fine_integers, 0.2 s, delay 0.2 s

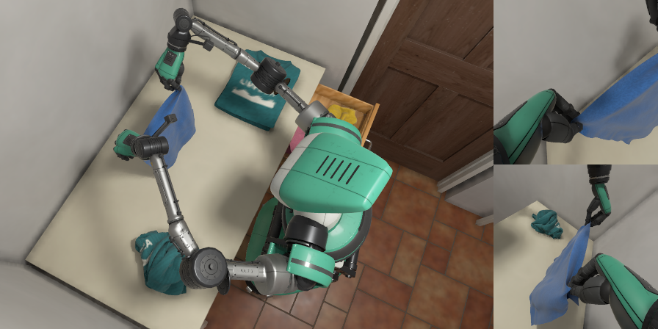R 592 -231 1160, -1 0 -100, 24 97 0, 0, tips 12 45 124, 21 50 125, 6 54 128, -13 47 122, -28 49 110. L 627 23 1160, 9 0 -100, -97 24 -8, 0, tips 15 -43 124, 22 -51 126, 6 -48 126, -12 -47 122, -28 -49 109. Base. Camera 188 343 2187, 9 -34 -93, -95 -30 2
59233,-23103,116039,-3846,-31092,-10,0,1214,4512,12426,2125,5037,12546,555,5395,12752,-1251,4738,12185,-2807,4870,10954,62709,2300,115975,-18901,24201,-819,0,1499,-4330,12361,2180,-5091,12586,556,-4827,12622,-1242,-4731,12175,-2798,-4879,10944,0,0,0

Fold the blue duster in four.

59193,-23216,116050,-3891,-31075,-6,23,2066,8215,10294,1924,3074,11553,513,3798,11918,-1250,4734,12186,-2758,4915,10951,62733,2404,115910,-18922,24205,-840,0,2005,-7822,10337,1850,-2766,11487,486,-3579,11930,-1242,-4726,12176,-2791,-4876,10945,2,-7,5
